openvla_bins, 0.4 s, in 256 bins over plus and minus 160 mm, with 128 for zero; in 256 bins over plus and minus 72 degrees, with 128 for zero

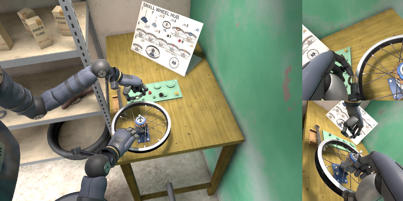R -98 162 887, 19 34 92, 33 -90 27, 40, tips 15 20 124, 21 75 125, 4 74 126, -12 75 122, -27 77 109. L -60 -9 1027, 16 74 66, -91 37 -19, 10, tips 18 -29 107, 18 -63 108, 7 -45 63, -10 -43 56, -22 -41 51. Base. Camera 897, -6 -63 -77

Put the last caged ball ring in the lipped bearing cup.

128 128 128 128 128 128 107 128 128 128 128 128 128 128 128 128 128 128 128 128 128 128 136 163 67 129 132 132 0 128 128 128 128 128 128 128 128 128 128 128 128 128 128 128 128 128 128
